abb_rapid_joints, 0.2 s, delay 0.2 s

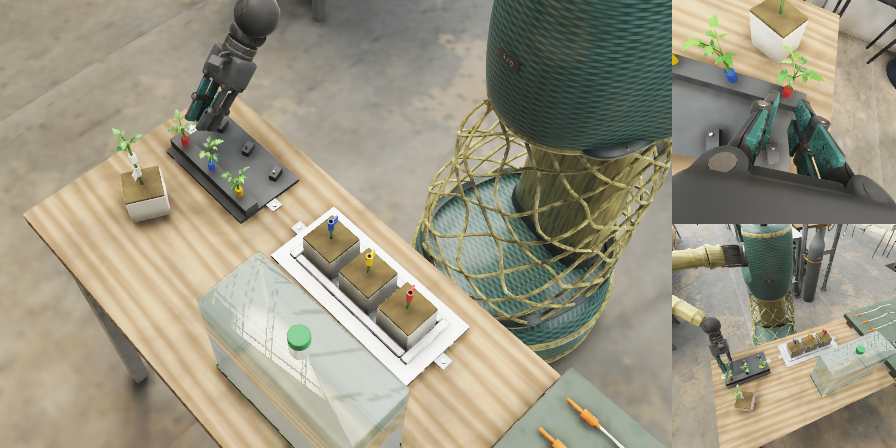R joints 117 64 46 128 42 44 73, 713 -272 73, 66 17 -73, 24 -97 0, 23. Torso joints 586. Camera 973 752 1248, -26 -48 -84, -87 49 -1
MoveAbsJ [116.8,63.7,46.2,127.8,42.5,44.1,72.6], vmax, fine, tool0;
g_MoveTo 23.4;
Set_torso [586.0];

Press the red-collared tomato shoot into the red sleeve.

MoveAbsJ [112.9,60.5,46.9,124.0,39.6,42.2,75.3], vmax, fine, tool0;
